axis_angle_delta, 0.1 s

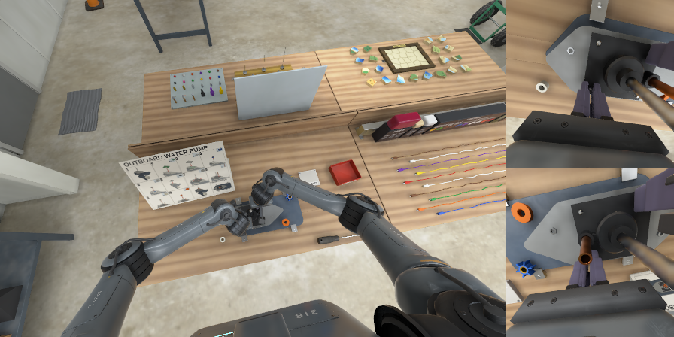R 359 -72 81, -3 4 -100, 1 100 4, 9. L 284 22 80, 3 -4 -100, -3 -100 4, 9. Base. Head -12 69. Camera 215 -11 966, 36 -7 -93, -20 -98 0

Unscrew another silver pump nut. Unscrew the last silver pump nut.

right rotation: 0.00 0.00 1.00 5.5; gripper: 0.0
left position: 0.0 0.0 0.0; rotation: -0.09 0.02 1.00 5.5; gripper: 0.0
base: 0.0 0.0 0.0
